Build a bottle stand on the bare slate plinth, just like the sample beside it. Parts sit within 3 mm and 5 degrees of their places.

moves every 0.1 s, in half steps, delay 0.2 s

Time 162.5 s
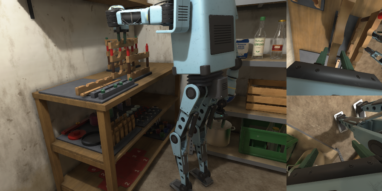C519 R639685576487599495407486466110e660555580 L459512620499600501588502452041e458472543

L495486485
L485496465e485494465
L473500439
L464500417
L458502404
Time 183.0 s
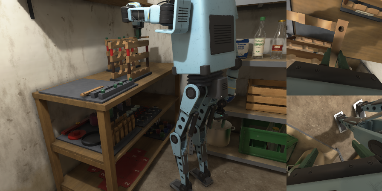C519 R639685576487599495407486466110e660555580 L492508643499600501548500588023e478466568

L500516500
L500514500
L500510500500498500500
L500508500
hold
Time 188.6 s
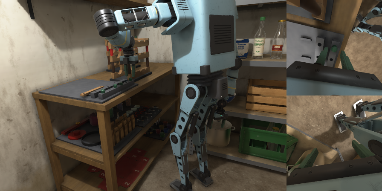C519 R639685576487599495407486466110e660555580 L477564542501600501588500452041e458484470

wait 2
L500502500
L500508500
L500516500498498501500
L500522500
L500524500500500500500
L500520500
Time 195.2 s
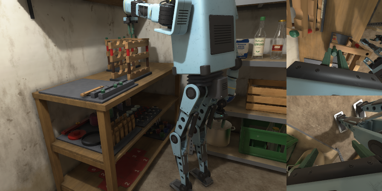C519 R640685576487599495407486466110e660555580 L476499652498600500588502452021e492459577

L500510500
L500510500
L500508500
L500508500
L500506500
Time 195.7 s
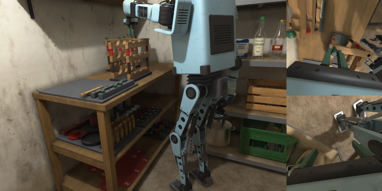C519 R639685576487599495407486466110e660555580 L476502652499600500588501452021e492461577

L500506500
L500506500
L500506500
L500508500
L500508500
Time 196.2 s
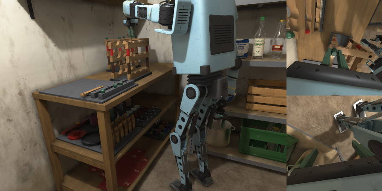C519 R639685576487599495407486466110e660555580 L476503652499600500588501452021e491462577

L500508500
L500510500
L500512500
L500510500
L498508501
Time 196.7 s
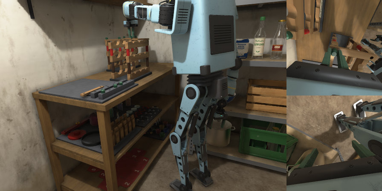C519 R639685576487599495407486466110e660555580 L476506652499600500588501452021e490463576

hold
hold
hold
hold
L501506502498500501521
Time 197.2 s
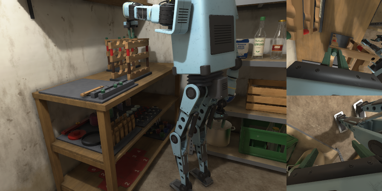C519 R640685576487599495407486466110e660555580 L476506652499600500588501452021e489463576

hold
hold
hold
L500496500
L500488500
L500478500
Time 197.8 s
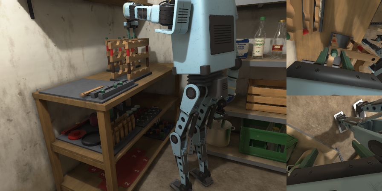C519 R639685576487599495407486466110e660555580 L476507652499600499588501452042e490463577

L500468500
L501468498
L500480492
L496492480e457490469
L493498462e430492448
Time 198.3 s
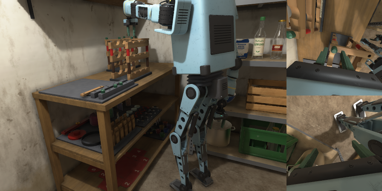C519 R639685577486599495407486466110e660555580 L476500652499600500588501452042e492460577

L492498446
L493498429
L493500414
L492500404
L491500394
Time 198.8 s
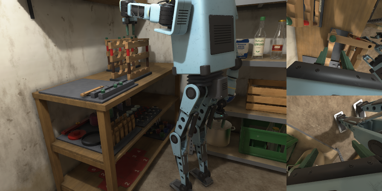C519 R639685576487599495407486466110e660555580 L474500636499600500588501452042e471459559

L489500388500500500500
L489500386e447504395
L490500386499500498500e457502394
L491500388
L489500388
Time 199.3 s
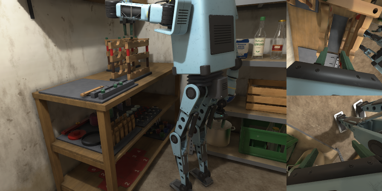C519 R639685576487599495407486466110e660555580 L472500609499600501588502452042e455461532

L489502388
L489508388
L490522390
L490538397
L489552403
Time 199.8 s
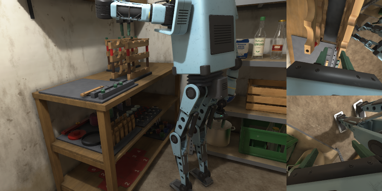C519 R639685576486599495407486466110e660555580 L469502576499600501588501452042e450466503

L489560407
L491564409
L491564409
L491564409
L491564409
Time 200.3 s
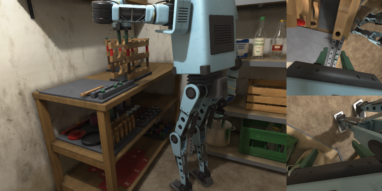C519 R639685576487599495407486466110e660555580 L467516553500600501588500452042e456473474

L491564409
L492566411500498500500
L491572415e564506422
L492574427
L494576445
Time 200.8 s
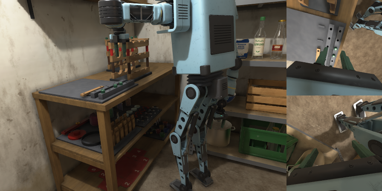C519 R640685576487599495407486466110e660555580 L464536527500600500588500453042e472476449

L495578464
L497576482
L498570494
L499560498
L500544500
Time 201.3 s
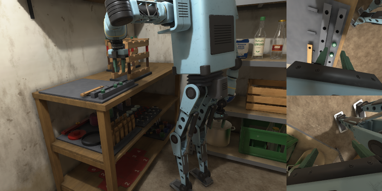C519 R639685576487599495407486466110e660555580 L463556518501600501588500452042e475475446

L500526500
L498510501
L500504500
hold
hold
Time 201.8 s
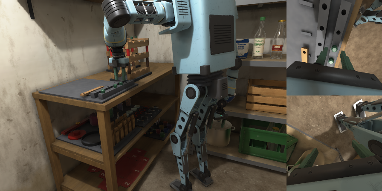C519 R639685576487599495407486466110e660555580 L463563518501600501588500452042e473476448

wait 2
L500502500
L500510500
L502520499498500501500
L500524500
L500524500
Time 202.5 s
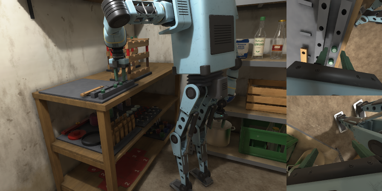C519 R640685576487599495407486466110e660555580 L463566518500600500588500452042e472476449

L500520500
L500512500
L500506500
hold
hold
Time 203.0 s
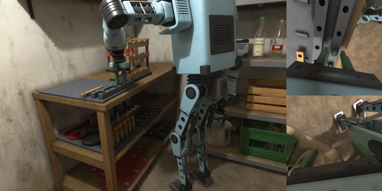C519 R639685576487599495407486466110e660555580 L463570518500600500588500452042e471477451

L500498500500502500460
L500500500
hold
hold
hold
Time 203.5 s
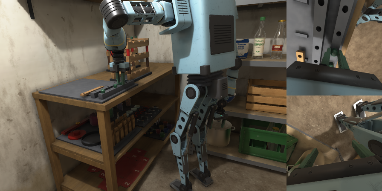C519 R639685576487599495407486466110e660555580 L463570518500600500587500452021e471477451

hold
L500494500
L500484500
L500460500
L500436500e523496474
L500416500e529498470
L502408501e526500475
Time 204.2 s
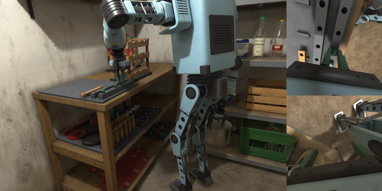C519 R639685576487599495407486466110e660555580 L463561518500600500588500452021e474476447

L504404505
L505402515
L510406534
L514414554
L517420570
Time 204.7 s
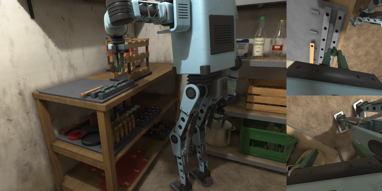C519 R639685576487599495407486466110e660555580 L464538520500600500588500452021e476475445

L519426578
L522430581
L522430581502500499500
L522430581
L524430580e457472599
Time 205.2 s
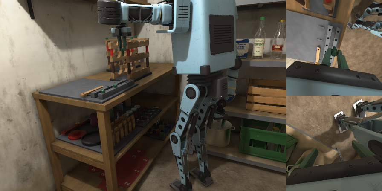C519 R639685576487599495407486466110e660555580 L469518539500600500588500452021e460474465

L525432582e464464603
L526436584
L529450587
L530460593
L534478598
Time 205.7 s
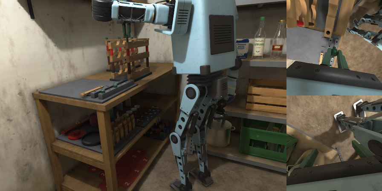C519 R640685576487599495407486466110e660555580 L476500561500600500588500452021e451465494

L537492602
L537498602e511480605
L537500600e520480601
L538500599
L542498596
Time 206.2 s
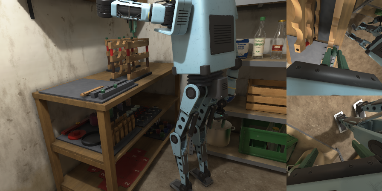C519 R640685576487599495407486466110e660555580 L485496588500600500588500452021e453460523

L542502596
L541500594
L542500592
L544500589e552488580
L540500582e553488572
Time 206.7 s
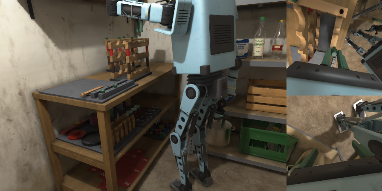C519 R639685576487599495407486466110e660555580 L498495616499600500588500452021e464458549

L535500573
L529498556
L520504540
L511506522
L505506511
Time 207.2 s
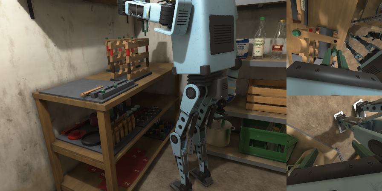C519 R640685576487599495407486466110e660555580 L506496634499600500588501452021e476456564

L501506504
hold
L500502500
hold
hold
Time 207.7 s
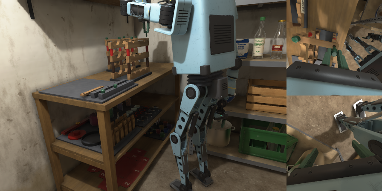C519 R639685576487599495407486466110e660555580 L507497635499600501588501452021e477457565

L500508500
L498516501498500501500
L498516499
L500512500
L500510500
L500510500
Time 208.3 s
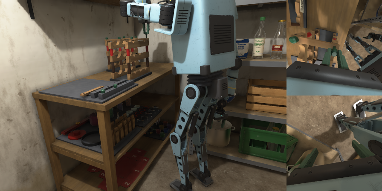C519 R639685576487599495407486466110e660555580 L507500635499600500588501452021e477458565

L500510500
L500510500
L500508500
L500508500
L500506500
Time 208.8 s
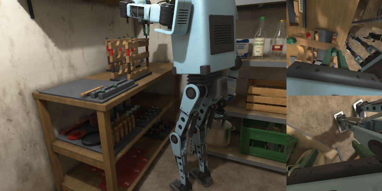C519 R639685576487599495407486466110e660555580 L507502635499600500588501452021e476460565

L498506501
L498506501
L500508500
L500508500
L500508500
